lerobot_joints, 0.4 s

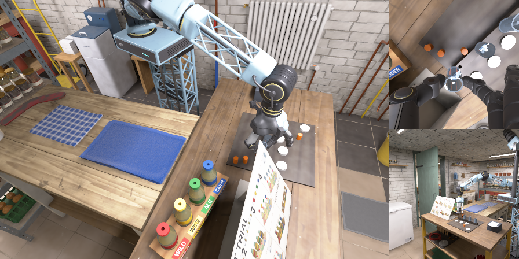R joints -59 66 40 62 -40 65 -54, 246 849 135, 0 0 -100, -88 47 0, 28, tips 0 -27 175, 30 105 172, 0 24 178, -30 94 176. Torso joints 648. Base. Camera 742 1009 776, -47 -48 -74, -65 76 -8
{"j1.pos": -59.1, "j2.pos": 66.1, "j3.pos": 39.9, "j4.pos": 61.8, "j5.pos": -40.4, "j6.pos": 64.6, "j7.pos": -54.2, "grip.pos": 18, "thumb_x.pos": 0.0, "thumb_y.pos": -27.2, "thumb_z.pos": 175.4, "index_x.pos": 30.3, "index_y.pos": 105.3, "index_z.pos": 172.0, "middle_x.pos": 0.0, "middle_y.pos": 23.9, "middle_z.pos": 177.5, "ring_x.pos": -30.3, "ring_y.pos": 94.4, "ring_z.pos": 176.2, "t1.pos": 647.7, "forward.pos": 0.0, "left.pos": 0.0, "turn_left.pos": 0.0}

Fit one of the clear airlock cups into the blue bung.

{"j1.pos": -50.6, "j2.pos": 58.5, "j3.pos": 42.4, "j4.pos": 72.1, "j5.pos": -39.5, "j6.pos": 64.1, "j7.pos": -55.9, "grip.pos": 9, "thumb_x.pos": 0.0, "thumb_y.pos": -14.8, "thumb_z.pos": 171.4, "index_x.pos": 30.3, "index_y.pos": 108.6, "index_z.pos": 169.7, "middle_x.pos": 0.0, "middle_y.pos": 2.9, "middle_z.pos": 170.2, "ring_x.pos": -30.3, "ring_y.pos": 94.0, "ring_z.pos": 176.4, "t1.pos": 647.0, "forward.pos": 0.0, "left.pos": -0.2, "turn_left.pos": 0.0}
